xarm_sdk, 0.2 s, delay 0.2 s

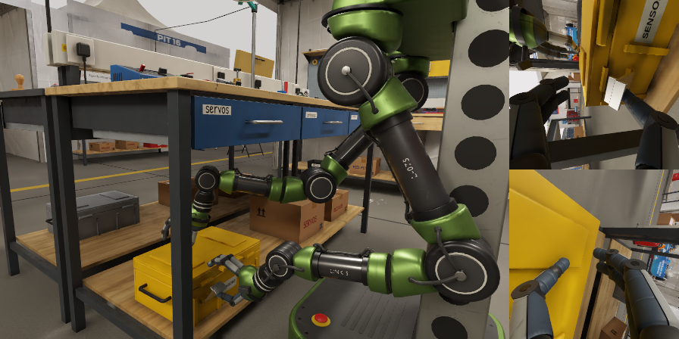R 643 219 202, 66 40 -63, 55 31 77, 37, tips 0 -45 146, 12 7 147, -12 10 147. L 418 236 143, 98 5 -20, -20 -1 -98, 73, tips 0 46 145, 12 -44 147, -12 -44 147. Camera -103 817 585, 56 -81 -17, -82 -58 2
right.set_servo_cartesian([643.4, 219.3, 201.9, 129.4, -0.8, 120.6])
right.set_gripper_position(248)
right.move_thumb(0.0, -45.5, 145.7)
right.move_index(11.5, 7.1, 147.1)
right.move_middle(-11.5, 9.7, 146.9)
left.set_servo_cartesian([418.1, 236.4, 142.9, -101.3, -0.2, -87.1])
left.set_gripper_position(492)
left.move_thumb(0.0, 45.9, 145.5)
left.move_index(11.5, -44.3, 146.9)
left.move_middle(-11.5, -44.3, 146.9)

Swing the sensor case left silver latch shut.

right.set_servo_cartesian([652.5, 225.1, 173.5, 131.1, 0.0, 121.6])
right.set_gripper_position(39)
right.move_thumb(0.0, -23.8, 142.3)
right.move_index(11.5, -7.9, 140.1)
right.move_middle(-11.5, -7.8, 140.0)
left.set_servo_cartesian([426.8, 236.8, 152.7, -101.2, -0.2, -87.1])
left.set_gripper_position(483)
left.move_thumb(0.0, 43.9, 145.5)
left.move_index(11.5, -44.8, 146.9)
left.move_middle(-11.5, -44.8, 146.9)
